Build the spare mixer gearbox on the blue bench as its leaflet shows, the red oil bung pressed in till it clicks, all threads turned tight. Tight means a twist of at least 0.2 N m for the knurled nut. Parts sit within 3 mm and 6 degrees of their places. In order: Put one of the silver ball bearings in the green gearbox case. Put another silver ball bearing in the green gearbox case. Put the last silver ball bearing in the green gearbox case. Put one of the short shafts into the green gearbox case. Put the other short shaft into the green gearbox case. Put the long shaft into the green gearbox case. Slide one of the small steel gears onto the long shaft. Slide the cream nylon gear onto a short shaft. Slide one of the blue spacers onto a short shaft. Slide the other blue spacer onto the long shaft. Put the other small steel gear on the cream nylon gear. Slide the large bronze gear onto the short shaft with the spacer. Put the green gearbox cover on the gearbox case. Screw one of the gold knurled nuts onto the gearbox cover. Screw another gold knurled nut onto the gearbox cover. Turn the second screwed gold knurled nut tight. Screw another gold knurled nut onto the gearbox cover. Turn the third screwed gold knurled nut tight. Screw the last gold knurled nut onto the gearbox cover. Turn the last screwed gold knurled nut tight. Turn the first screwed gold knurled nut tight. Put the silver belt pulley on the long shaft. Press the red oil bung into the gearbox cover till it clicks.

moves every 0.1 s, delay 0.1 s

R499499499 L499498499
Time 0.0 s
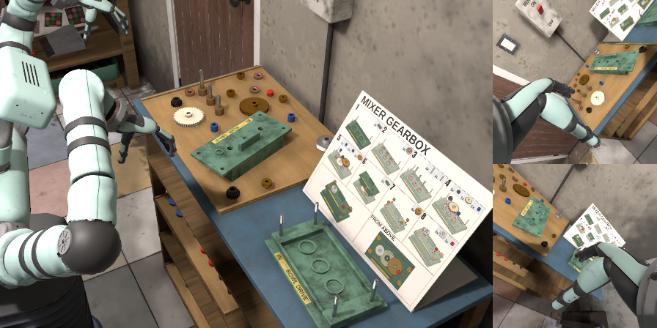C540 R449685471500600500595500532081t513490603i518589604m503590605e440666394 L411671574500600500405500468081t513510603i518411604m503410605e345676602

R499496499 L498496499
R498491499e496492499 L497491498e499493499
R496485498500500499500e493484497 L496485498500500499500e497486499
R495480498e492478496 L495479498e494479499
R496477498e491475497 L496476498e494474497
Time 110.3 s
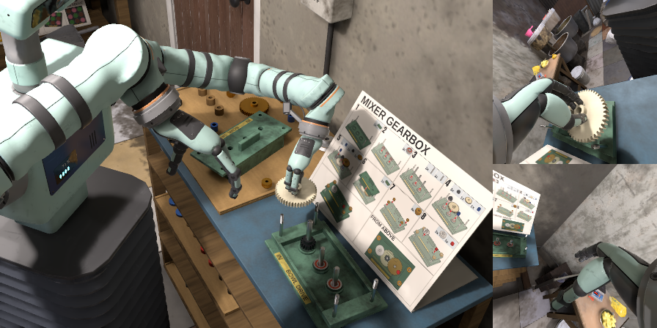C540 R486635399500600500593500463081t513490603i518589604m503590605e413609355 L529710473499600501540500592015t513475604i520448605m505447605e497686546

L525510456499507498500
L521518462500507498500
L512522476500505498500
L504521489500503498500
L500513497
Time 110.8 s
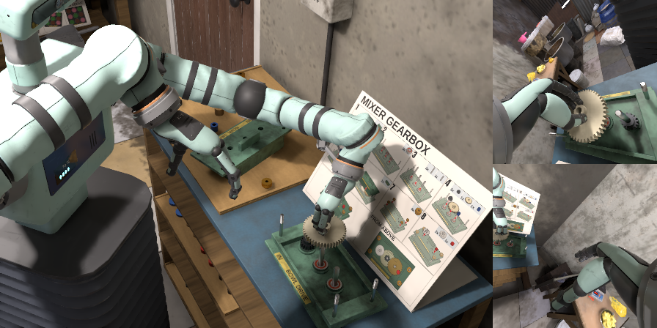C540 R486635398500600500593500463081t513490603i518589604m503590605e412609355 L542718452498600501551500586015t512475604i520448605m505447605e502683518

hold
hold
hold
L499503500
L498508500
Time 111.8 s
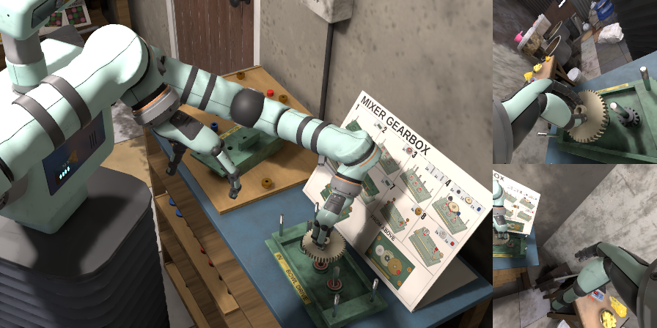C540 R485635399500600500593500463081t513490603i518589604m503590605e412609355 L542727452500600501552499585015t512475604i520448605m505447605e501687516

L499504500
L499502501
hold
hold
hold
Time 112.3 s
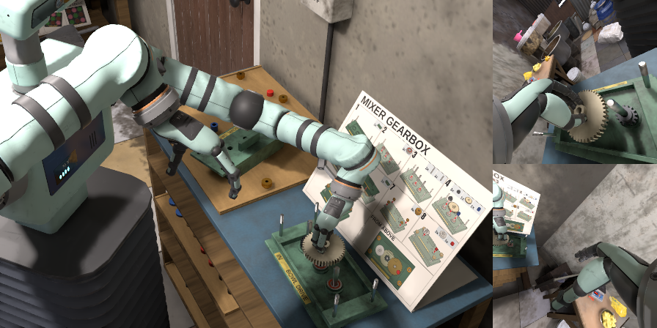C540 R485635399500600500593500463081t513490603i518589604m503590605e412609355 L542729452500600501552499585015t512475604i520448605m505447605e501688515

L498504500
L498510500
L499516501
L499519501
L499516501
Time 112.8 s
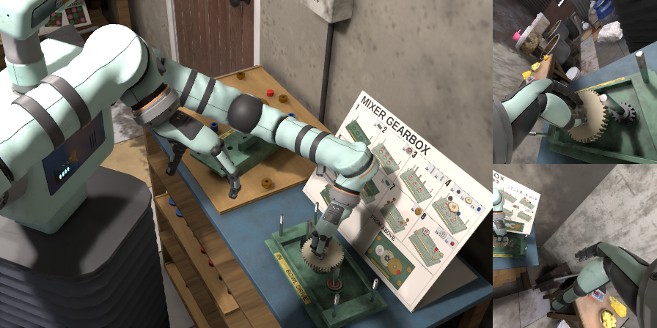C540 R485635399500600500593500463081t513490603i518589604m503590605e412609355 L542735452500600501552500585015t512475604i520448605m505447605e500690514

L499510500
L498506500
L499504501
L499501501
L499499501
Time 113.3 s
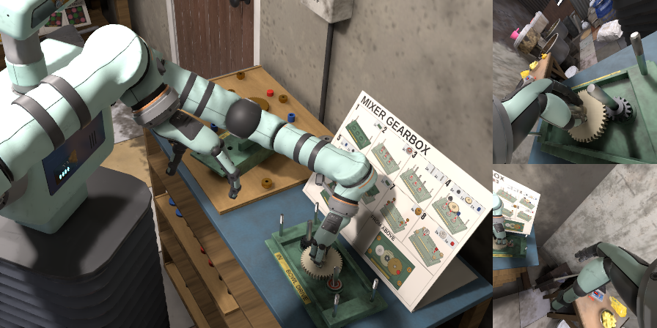C540 R485635399500600500593500463081t513490603i518589604m503590605e412609355 L542741451500600501553499585015t512475604i520448605m505447605e498692513

hold
hold
L499498501t501492499i499505499m500504499
L499497501t501500500i500500501m500501500
Lt500501500i500499500m500499500
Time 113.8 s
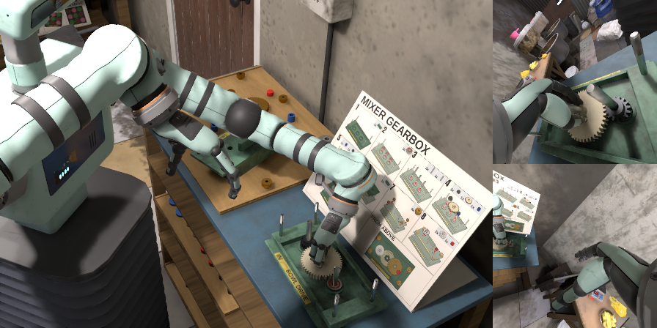C540 R485635399500600500593500463081t513490603i518589604m503590605e412609355 L542741452500600501552499585016t512476604i520448606m505446605e498692513

Lt500501499i500498499m500498499
Lt500501499i500498499m500498499
L499496501t500502500i500497500m500497500
L498486501500499500500t500508500i500490500m500492500
L498475502500497500500t500507500
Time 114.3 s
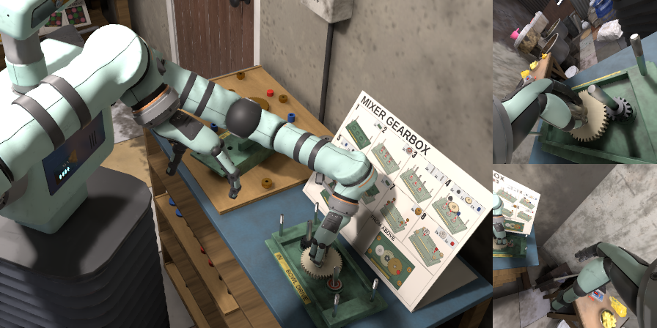C540 R485635399500600500593500463081t513490603i518589604m503590605e412609355 L542740452500600501552499585023t513479604i521444605m505443605e499692513

L498465507500495500500t500505500i499494500m500495500
L498458514500492500500
L498460527499490500500t500501501
L497466539499490501500
L496478548500489501500
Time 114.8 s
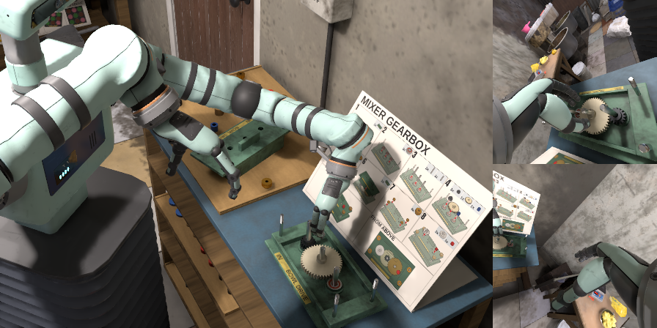C540 R485635398500600500593500463081t513490603i518589604m503590605e412609355 L541720460501600500540499592036t512485604i520436605m505436605e500688526

L496490553500489501500
L496499555500490501500
L496504555500490501500
L496506555500489501500
L495508555500489501500e475502538
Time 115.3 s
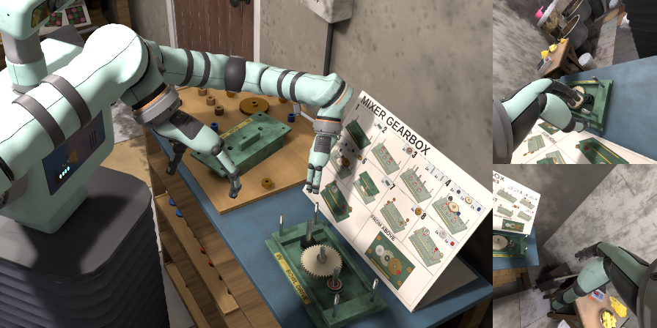C540 R485635399500600500593500463081t513490603i518589604m503590605e412609355 L539718489501600500520500598036t512485605i520437605m505436605e492688554

L495508554500490500500e474502534
L496508554501490500500
L496508554501489501500
L496507553501489501500
L496507553501489500500
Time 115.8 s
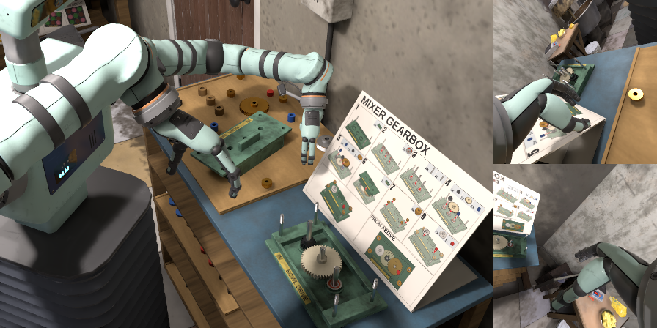C540 R485635399500600500593500463081t513490603i518589604m503590605e413609355 L537723520500600500499500600036t512485605i520437605m505436605e477687574

L496507553500489500500
L495507553500490500500
L495507552501490500500e479499513
L496507553501489500500
L496508553501489500500
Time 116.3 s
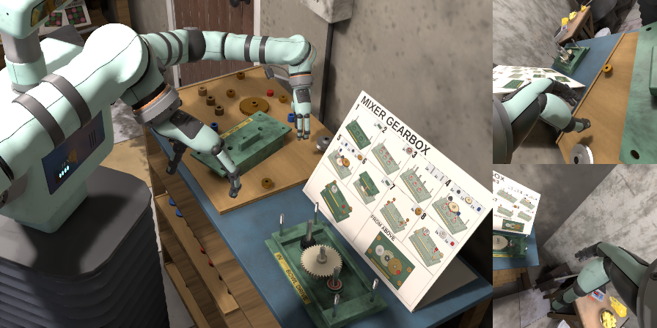C540 R485635399500600500593500463081t513490603i518589604m503590605e413609355 L535728550500600500479500598036t512485605i520437605m505436605e463685585

L496508553501489500500
L496507553501489500500
L496507551501490500500
L496507548501491500500
L496505539501492500500
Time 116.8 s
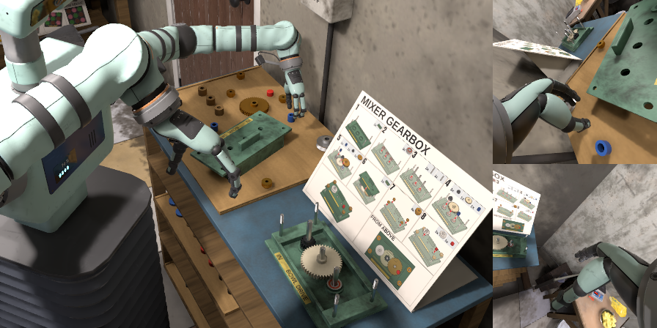C540 R485635399500600500593500463081t513490603i518589604m503590605e413609355 L533732579500600500459500591036t512485605i520437605m505436605e455684589

L497503527501494500500
L498501514501497500500
hold
hold
hold
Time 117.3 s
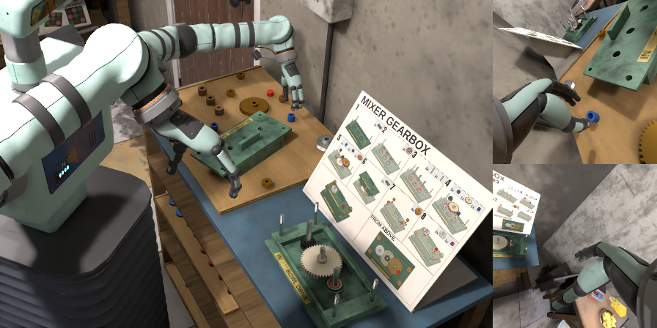C540 R486635399500600500593500463081t513490603i518589604m503590605e413609355 L532734590500600500453500588036t512485605i520437605m505436605e455684589

hold
hold
L499498499
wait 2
L500508500
L501519500
L501520500
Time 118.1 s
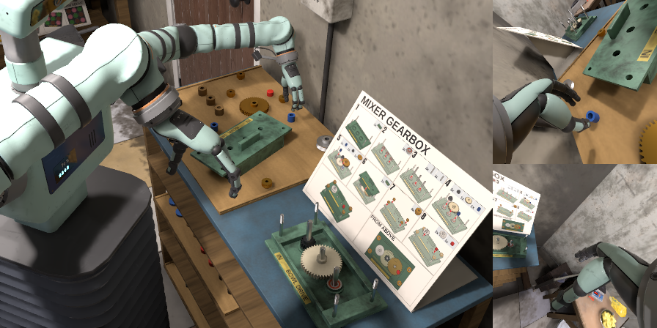C540 R485635399500600500593500463081t513490603i518589604m503590605e413609355 L532736590500600500453500588036t512485605i520437605m505436605e456685588

L500517500
L499511500
L499506499
hold
hold
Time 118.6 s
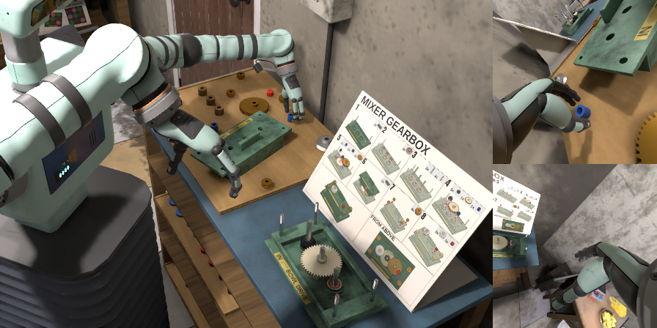C540 R486635399500600500593500463081t513490603i518589604m503590605e413609355 L533745590500600500453500588036t512485605i520437605m505436605e458689585

L498498500
hold
Lt500496500i500503500m500502500
Lt500494500i500505500m500505500
Li500505500
Lt500495500i500505500m500505500
Lt500495500i500505500m500505500
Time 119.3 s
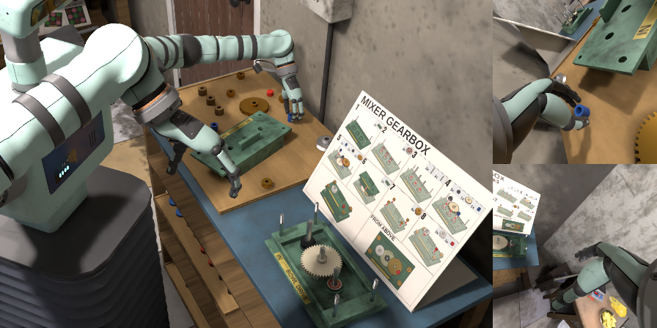C540 R486635399500600500593500463081t513490603i518589604m503590605e413609355 L533745590500600501453499588028t513481605i520441605m505440605e458689585

Lt500495500i500506500m500505500
Lt500495500i500506500m500505500
Li500506500m500505500
Lt500496499i500502500m500501500
Lt501490497i499503498m500502498
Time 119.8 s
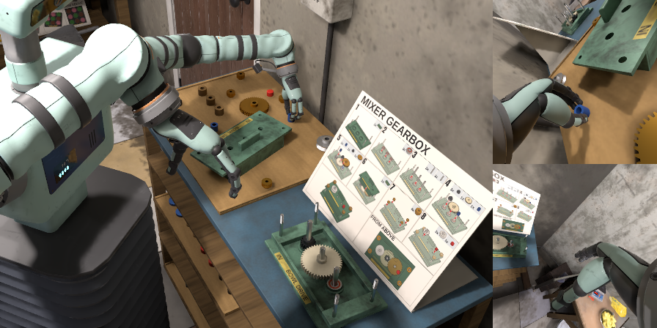C540 R486635399500600500593500463081t513490603i518589604m503590605e413609355 L533745590500600501453499588017t513476605i520447606m505446606e458689585

Lt501485495i499505497m500504497
Lt501485495i499506497m500506497
L499496499i499507498m500507498
L499489499
L499482497
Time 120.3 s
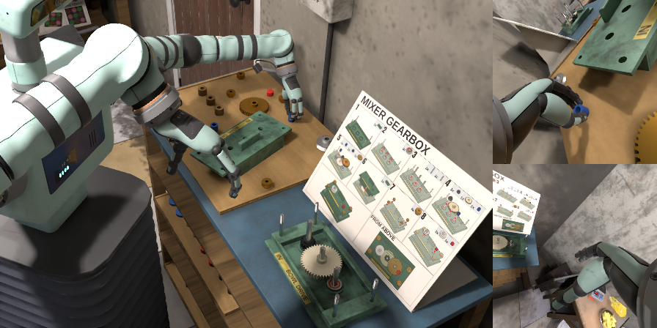C540 R486635399500600500593500463081t513490603i518589604m503590605e413609355 L533745590500600501453499588015t513474604i520447605m505445605e458689585

L499477490500501500500t501488496m499508497
L500475482499503500500
L501476471499504500500
L503478460500504500500
L503482453500505500500
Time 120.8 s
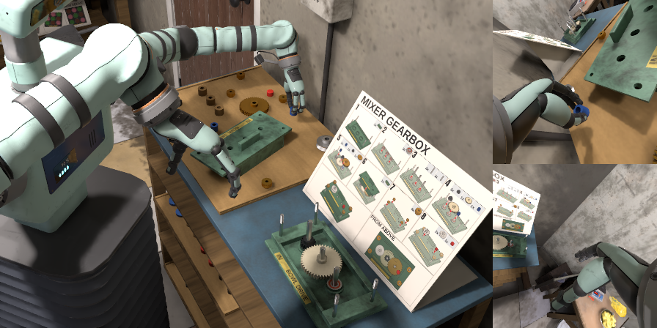C540 R485635399500600500593500463081t513490603i518589604m503590605e413609355 L534734582500600501456500590014t513474604i520448605m505446605e456685589

L503485449499505500500
L503487447499505500500
L503488447499505500500
L504489447499505500500
L504489447499505500500
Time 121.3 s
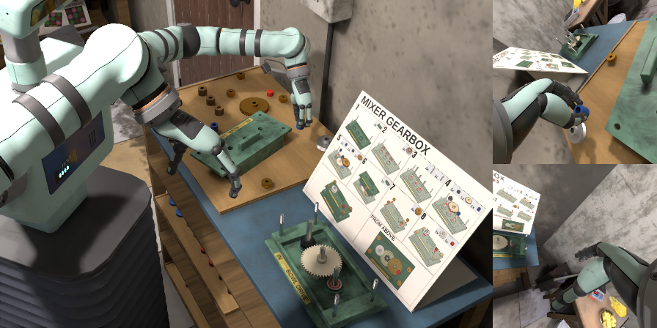C540 R486635399500600500593500463081t513490603i518589604m503590605e413609355 L536727555500600501465499594014t513474604i520448605m505446605e459683587

L504489447499505499500
L504490447499505499500
L503490447499505500500
L503489447499505500500
L504489447499505500500
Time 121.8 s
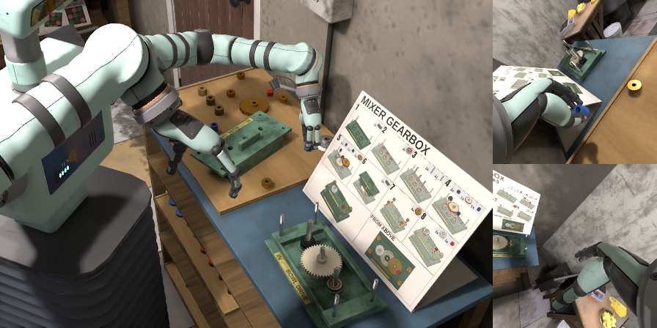C540 R486635399500600500593500463081t513490603i518589604m503590605e413609355 L539722526500600501474499596014t513474604i520448605m505446605e471684580

L504490446499505499500
L504490446500505499500
L504489447500505500500
L504489447499505500500
L504489447499505499500e524505460
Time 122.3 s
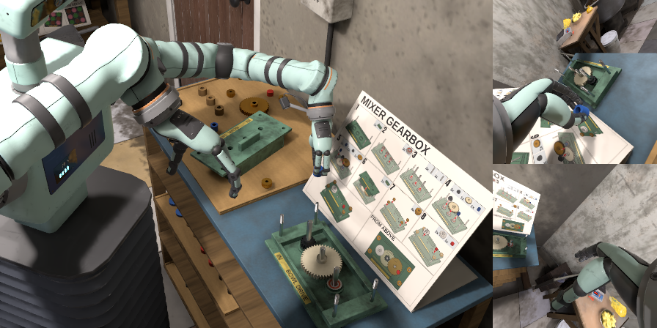C540 R486635399500600500593500463081t513490603i518589604m503590605e413609355 L542717497499600501483499599014t513474604i520448605m505446605e486686565

L503489447499505499500
L503490447500505499500
L503490447500504499500
L504491448499504499500
L504494447499505499500
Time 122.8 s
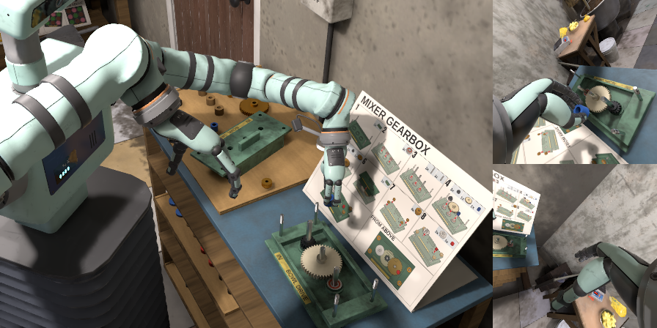C540 R486635399500600500593500463081t513490603i518589604m503590605e413609355 L545713467499600501492499600014t513474604i520448605m505446605e498686542

L503499448500505499500
L503507452500505499500
L503515458499504499500
L501520474499503499500
L499521490
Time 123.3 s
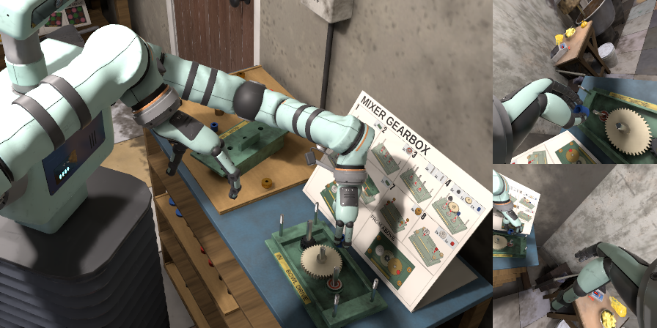C540 R485635398500600500593500463081t513490603i518589604m503590605e412609355 L548715440499600501502499600014t513474604i520448605m505446605e502683516

L499513499
hold
hold
hold
Lt500488496
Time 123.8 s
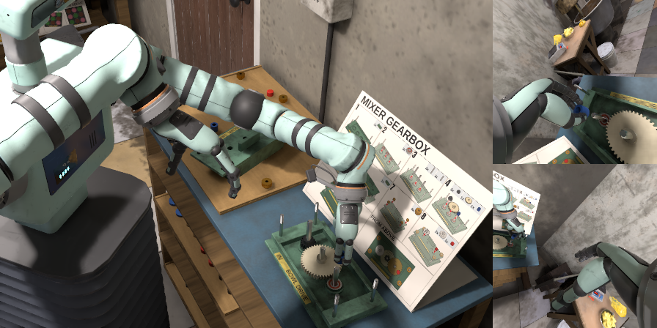C540 R485635399500600500593500463081t513490603i518589604m503590605e412609355 L548722438500600500503500600014t513474604i520448605m505446605e501685513

hold
hold
L499499502
hold
L499498501
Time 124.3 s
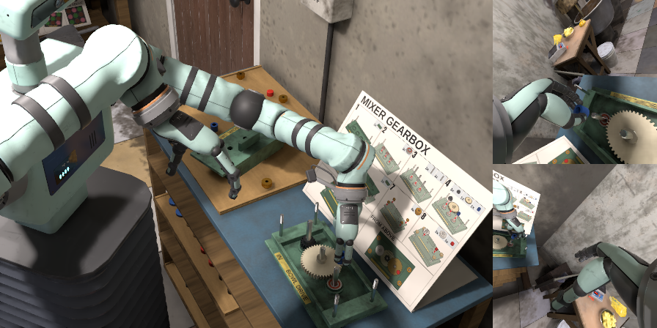C540 R485635399500600500593500463081t513490603i518589604m503590605e412609355 L548722438500600501503499600014t512474604i520448605m505446605e501686513

hold
hold
L496504501
L495509502
L496509502
L498507501
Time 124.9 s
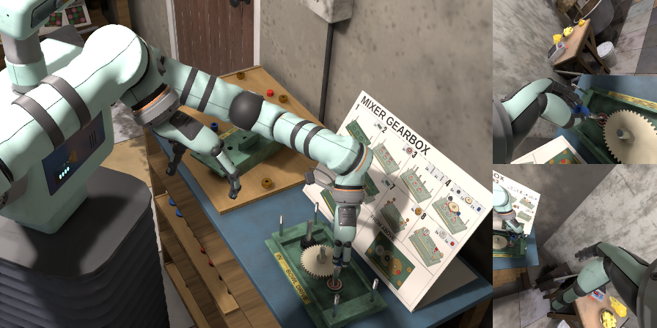C540 R485635399500600500593500463081t513490603i518589604m503590605e412609355 L547724438500600501503499600014t512474604i520448605m505446605e501687513

L499506501
L499505501
L499504501
L499504501
L498502501
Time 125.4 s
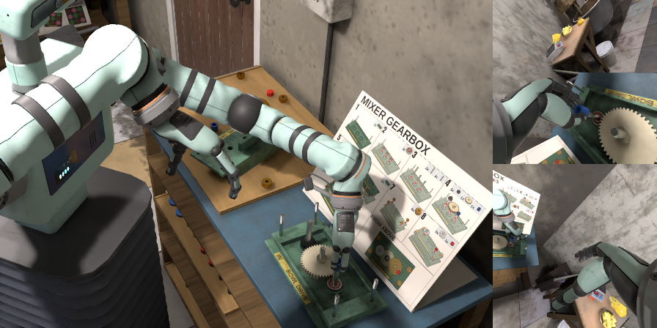C540 R485635399500600500593500463081t513490603i518589604m503590605e412609355 L547728438500600500503500600014t512474604i520448605m505446605e500689513

hold
hold
L499504500
L499511501
L499517501
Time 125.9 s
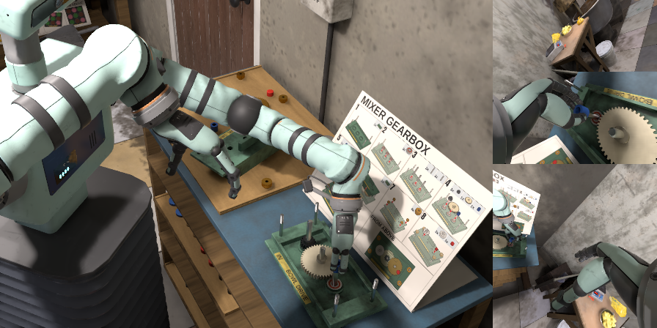C540 R485635399500600500593500463081t513490603i518589604m503590605e412609355 L547730438500600501503499600014t512474604i520448605m505446605e499690513

L499520501m501508496
L499516501
L499510501
L499506501
L499504501
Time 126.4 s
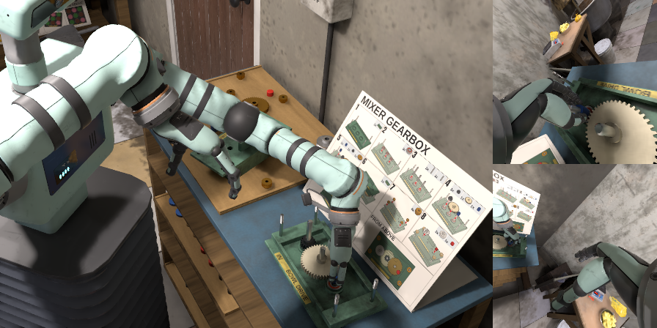C540 R485635399500600500593500463081t513490603i518589604m503590605e412609355 L547740438500600500503500600015t512475604i520448605m506446604e497693511

hold
hold
L499499501
hold
hold
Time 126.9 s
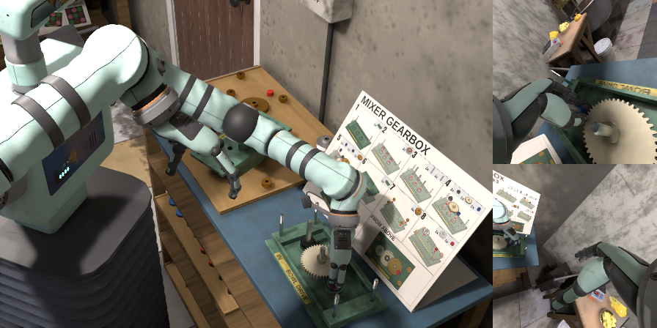C540 R485635399500600500593500463081t513490603i518589604m503590605e412609355 L547741438500600500503500600015t512475604i520448605m506446604e497694511

L499498501t501490497i499505498m499505498
L499497501t500497499i500502499m500502499
Lt500501500i500499500m500499500
Lt500501500i500498500
Lt500501500i500498500m500498500
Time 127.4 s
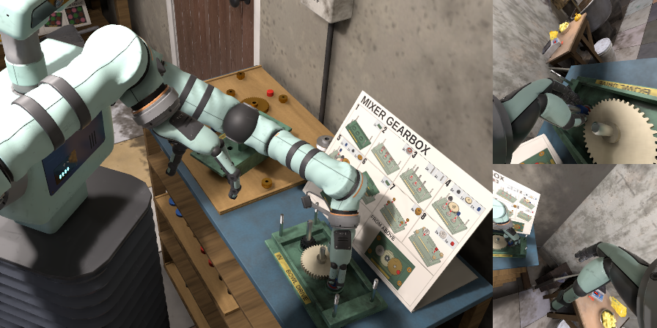C540 R485635399500600500593500463081t513490603i518589604m503590605e412609355 L547741438500600501503499600017t512476604i520448605m506446604e497693511

L498496501t500502500i500498500m500498500
L498486501500501500500t500506500i500493500m500494500
L498475502t500508500i500491500m500492500
L496465506m500494500
L493458512500501500500
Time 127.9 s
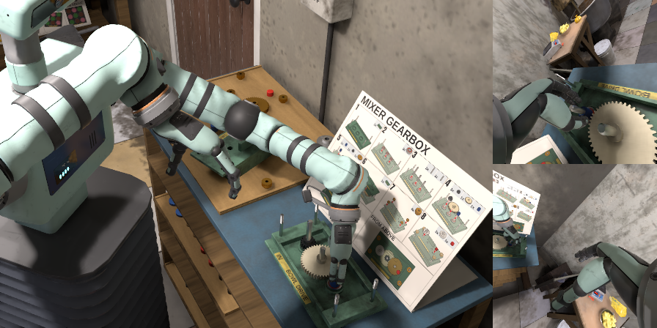C540 R485635399500600500593500463081t513490603i518589604m503590605e412609355 L547735439500600501504499600029t512481604i520441605m506439605e498692512

L488458522
L483463533500502501500
L479473541
L476484546500502501500
L475493549500502501500
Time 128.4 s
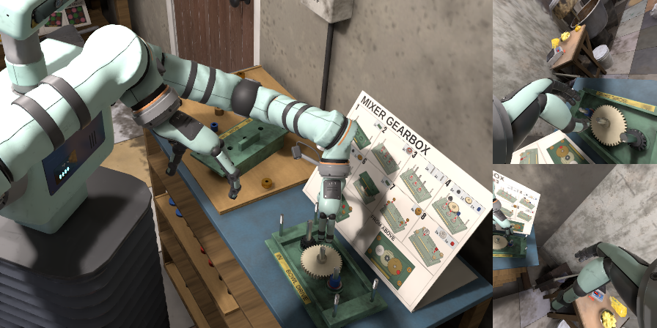C540 R485635399500600500593500463081t513490603i518589604m503590605e412609355 L540716452501600500506499600036t512485604i520437605m506436605e500688531

L475498550500502501500
L475501549500502502500
L475503549500502502500t501500500
L475504549e473499543
L474503549501502501500e470497541
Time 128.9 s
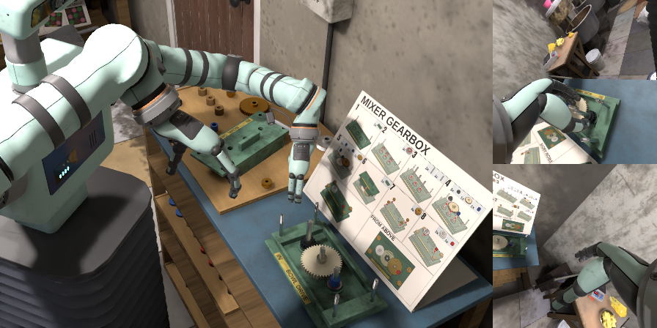C540 R485635399500600500593500463081t513490603i518589604m503590605e413609355 L526715479501600500509500600036t512485604i520437605m506436605e489688559

L474503549
L475503549500502501500
L475504549500502501500
L475504549501502501500
L474503549501502501500e459488528
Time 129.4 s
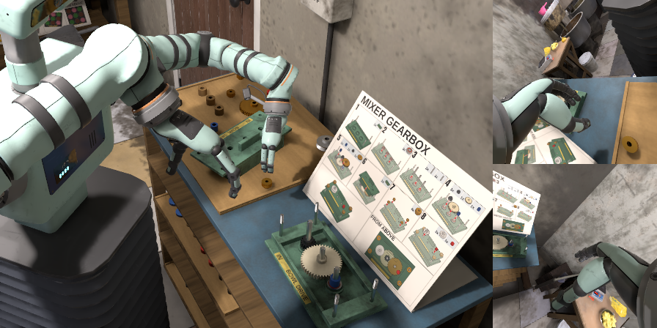C540 R485635399500600500593500463081t513490603i518589604m503590605e413609355 L513717506501600500512500599036t513485604i520437605m506436605e469684582

L474503548501502501500e458491523
L475503549501502501500e456495519
L475503549e456496515
L475504549501502501500
L475503549
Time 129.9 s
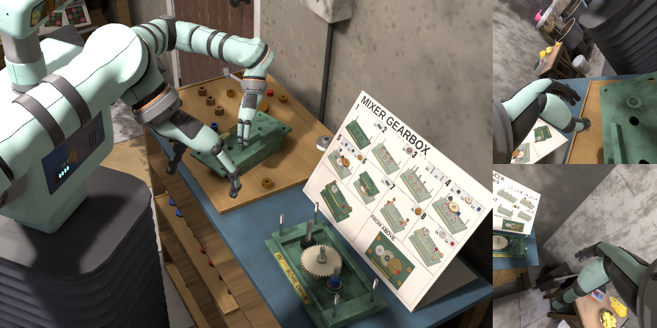C540 R485635399500600500593500463081t513490603i518589604m503590605e413609355 L499720533501600500515500599036t513485604i520437605m506436605e444680594

L475503549501502501500
L475504549
L475506548501501501500
L475509548501502500500
L476514546501502500500
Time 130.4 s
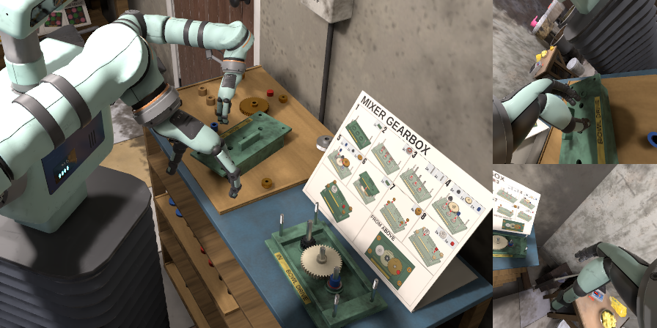C540 R485635399500600500593500463081t513490603i518589604m503590605e413609355 L485723560500600500518500598036t513485604i520437605m506436605e422678597

L478519541
L484521529501501501500
L491520516e495513495
L496512506
hold
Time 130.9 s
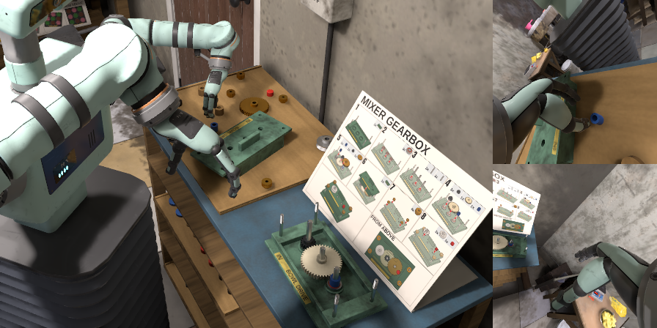C540 R485635399500600500593500463081t513490603i518589604m503590605e413609355 L476733578500600499520501598036t513485604i520437605m506436605e413682595

hold
hold
hold
hold
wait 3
L500508499
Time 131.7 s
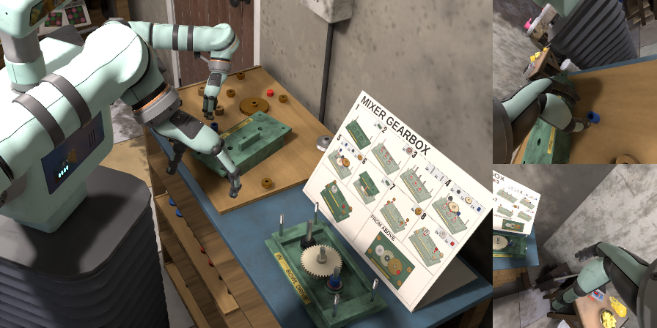C540 R486635399500600500593500463081t513490603i518589604m503590605e413609355 L476734578500600500520500598036t513485604i520437605m506436605e412683594

L502518500
L502520500
L500517500
L499511500
L498505499
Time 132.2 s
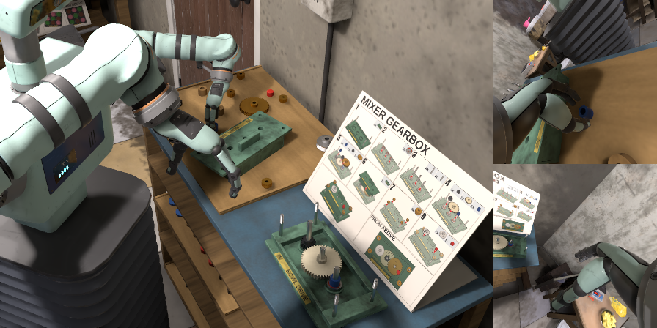C540 R486635399500600500593500463081t513490603i518589604m503590605e413609355 L477743578499600500520500598036t513485604i520437605m506436605e414688592

L498501499
hold
hold
Lt500497500i500502500m499502500
Lt500495500i500504500m499504500
hold
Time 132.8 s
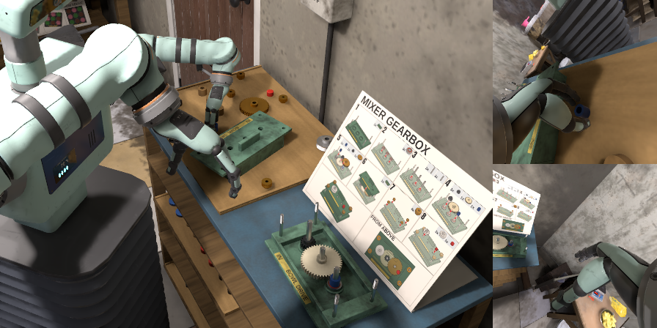C540 R486635399500600500593500463081t513490603i518589604m503590605e413609355 L477745578500600500520500598033t513484604i520438605m506437605e414690592

Lt500496500i500504500m500504500
Lt500497500i500504500m500504500
Lt500497500i500504500
Lt500496500i500504500m500504500
Li500504500m500504500
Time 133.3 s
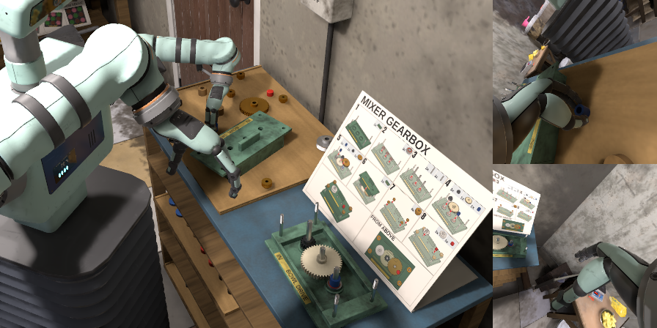C540 R485635399500600500593500463081t513490603i518589604m503590605e413609355 L477745578500600500520500598022t513478604i520444605m505443605e414690592

Lt499496500i500504500
Lt499501500i500504500m500504500
Lt500498499i499500500m501500500
Lt501492498i499502499m500502499
Lt502486496i499504498m500503498
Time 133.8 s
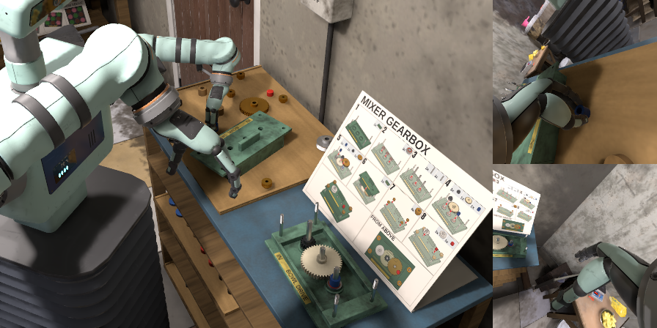C540 R485635399500600500593500463081t513490603i518589604m503590605e413609355 L477745578500600500520500598018t513477604i520447605m506446605e414690592

Lt502487496i499505498m499505498
L499497499i499506499m499506498
L499490499t501489497i499506498
L499481499i499507498
L500473497t500489497
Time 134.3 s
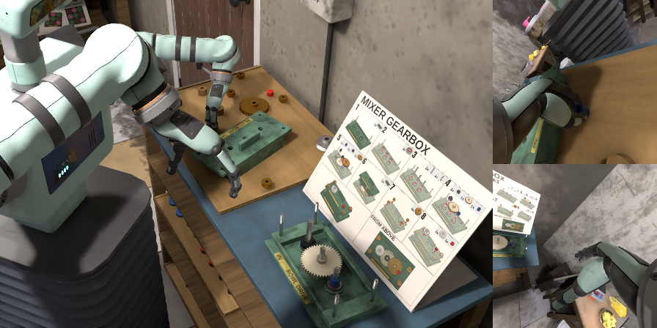C540 R486635399500600500593500463081t513490603i518589604m503590605e413609355 L477742578500600500520500598015t514474604i520447605m505446605e414689592

L502468493
L506464485
L511462476e511482507
L516466467e519488505
L519472460
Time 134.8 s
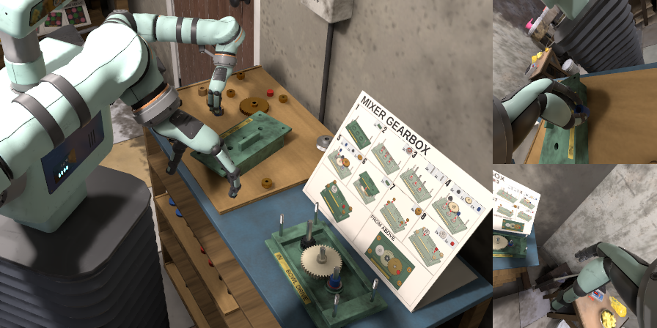C540 R485635399500600500593500463081t513490603i518589604m503590605e413609355 L481724570500600501520499598015t513474604i520447605m505447605e416678596

L521479455
L523486453
L524490452
L523491451499500499500
L523492451
